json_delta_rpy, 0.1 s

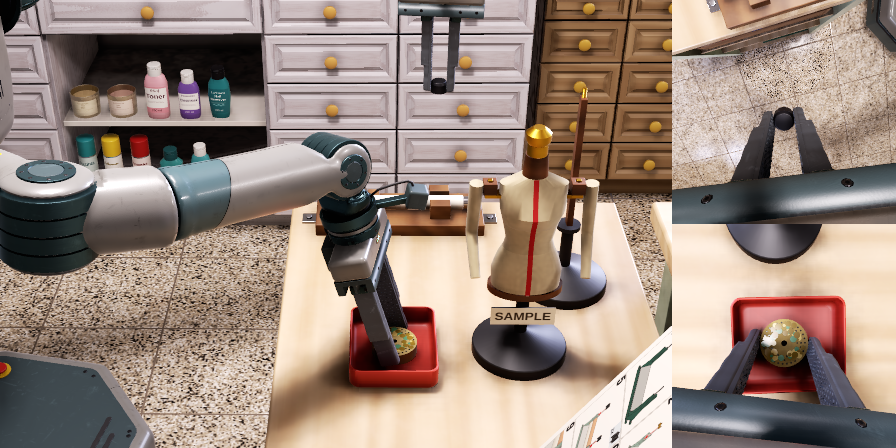R 774 -191 23, 28 1 -96, 2 -100 0, 59. L 759 303 144, 0 0 -100, -100 -7 0, 24. Camera 958 -1268 924, -19 81 -55, 98 22 -2

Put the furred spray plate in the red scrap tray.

{"right": {"position": {"x": 0.0, "y": 0.0, "z": 1.2}, "grip": 0.56}, "left": {"grip": 0.00}}
